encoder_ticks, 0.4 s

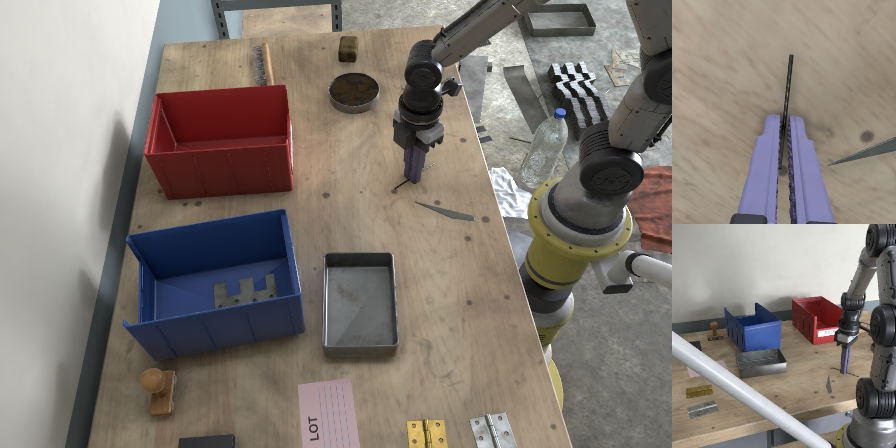R joints 18 -5 33 113 0 40 -52, 288 -91 12, 0 0 -100, -57 82 0, 6. Camera 445 565 775, -1 -59 -81, -100 7 -3
2248,1989,2418,3330,2048,2503,1455,6

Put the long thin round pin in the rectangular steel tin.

2247,1985,2414,3330,2047,2511,1456,0
